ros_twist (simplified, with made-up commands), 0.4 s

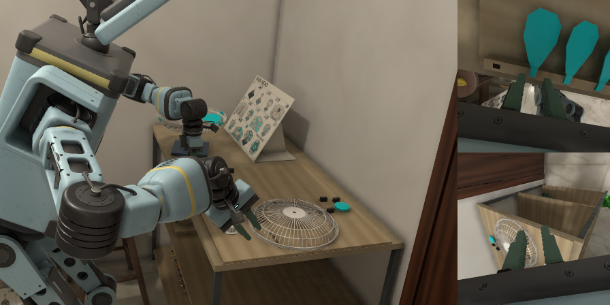R 477 -291 174, 56 22 -80, -72 -33 -60, 23. L 372 304 75, 0 1 -100, 17 -99 -1, 26. Base. Camera 262 -1235 754, 14 92 -37, 99 -13 7

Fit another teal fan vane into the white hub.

right_twist: {linear: {x: 0.000, y: 0.000, z: 0.000}, angular: {x: 0.00, y: 0.00, z: 0.00}}
right_gripper: {position: 0.023}
left_twist: {linear: {x: -0.003, y: 0.001, z: -0.020}, angular: {x: 0.00, y: 0.00, z: 0.00}}
left_gripper: {position: 0.026}
cmd_vel: {linear: {x: 0.000, y: 0.000}, angular: {z: 0.000}}
